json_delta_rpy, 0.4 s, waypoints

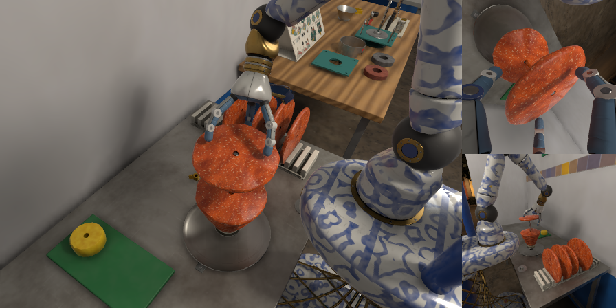R 386 117 318, -16 57 -81, -22 77 59, 130, tips 0 -73 147, 63 37 147, -63 37 147. Base. Camera 173 558 767, 33 -62 -71, -85 -53 7

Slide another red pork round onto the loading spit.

{"arm": {"position": {"x": 0.4, "y": 4.7, "z": 6.2}, "rotation": {"roll": -17.0, "pitch": -4.5, "yaw": 0.6}, "grip": 0.92, "thumb": {"thumb_x": 0.0, "thumb_y": -0.1, "thumb_z": 0.0}, "index": {"index_x": 0.3, "index_y": 0.3, "index_z": -0.1}, "middle": {"middle_x": -0.3, "middle_y": 0.3, "middle_z": -0.1}}}
